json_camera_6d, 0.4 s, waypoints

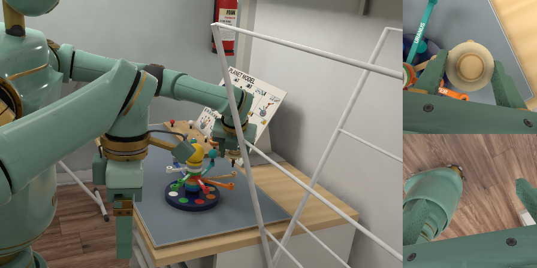R -115 139 607, -7 93 36, 14 37 -92, 110. L 92 59 1120, 5 64 77, 97 16 -20, 54. Base. Camera 601, 7 -93 -36
{"right": {"position": [-0.115, 0.139, 0.607], "rotation": [0.987, 0.009, 0.159, 0.145, 0.367, -0.919], "gripper": 0.110}, "left": {"position": [0.092, 0.059, 1.120], "rotation": [0.257, -0.749, 0.610, 0.965, 0.164, -0.205], "gripper": 0.054}, "base": [0.000, 0.000, 0.000]}

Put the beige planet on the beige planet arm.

{"right": {"position": [-0.116, 0.139, 0.607], "rotation": [0.987, 0.009, 0.159, 0.145, 0.368, -0.918], "gripper": 0.110}, "left": {"position": [0.092, 0.079, 1.125], "rotation": [0.257, -0.748, 0.612, 0.964, 0.158, -0.212], "gripper": 0.044}, "base": [0.000, 0.000, 0.000]}
